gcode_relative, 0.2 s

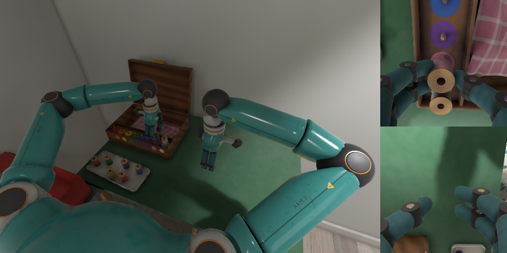R 394 -180 962, 0 0 -100, -99 14 0, 24, tips 0 -21 146, 12 20 146, -12 20 147. L 538 86 883, 0 0 -100, 99 -14 0, 18, tips 0 18 145, 12 -18 147, -12 -17 146. Base. Camera 1 -219 1479, 71 20 -68, 24 -97 -3

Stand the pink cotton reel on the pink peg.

T1 G91 G1 X0.0 Y0.0 Z0.0 A0.0 B0.0 C0.0 S23.9
T2 G91 G1 X0.1 Y0.0 Z-4.1 A0.0 B0.0 C0.0 S3.3
